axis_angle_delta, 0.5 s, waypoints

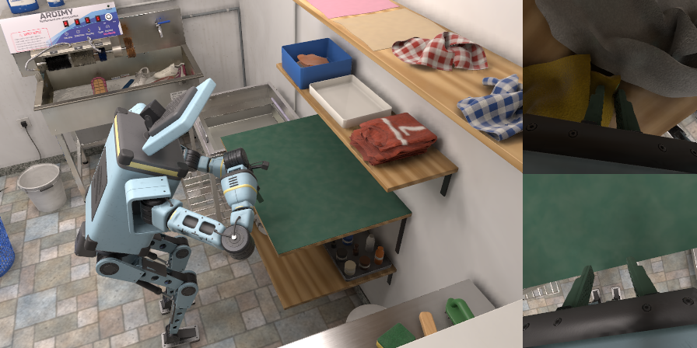R 457 -216 974, 35 0 -94, 0 -100 -1, 50. L 570 175 543, 19 -13 -97, -80 -60 -7, 18. Base. Camera 154 -1411 2092, 20 75 -64, 95 -30 -5

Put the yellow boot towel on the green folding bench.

right position: 0.0 0.0 0.0
left position: 0.5 0.4 -0.1; rotation: 0.55 -0.79 0.28 1.3; gripper: 0.7
base: 0.0 0.0 0.0
